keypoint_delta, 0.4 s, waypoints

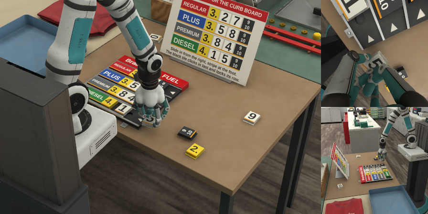R -35 1219 1434, 1 100 2, 90 0 -44, 43, tips 0 -26 147, -20 7 93, 18 25 147, -16 26 147, 13 4 121. Base. Camera 1280, 0 63 78, 100 0 0

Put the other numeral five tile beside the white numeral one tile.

R459508542523500509487500508t500521489i500500501m498484494r503483494l502500498
